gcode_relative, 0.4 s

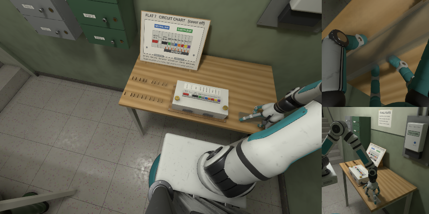R 412 -295 17, 0 0 -100, 100 -2 0, 54, tips 0 -36 147, 110 -36 130, 20 28 147, -21 28 147, -112 -36 129. Base. Camera 3 199 760, 43 10 -90, 23 -97 0

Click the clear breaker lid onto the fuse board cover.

G91 G1 X0.0 Y-0.7 Z22.9 A0.0 B0.0 C0.0 S39.7
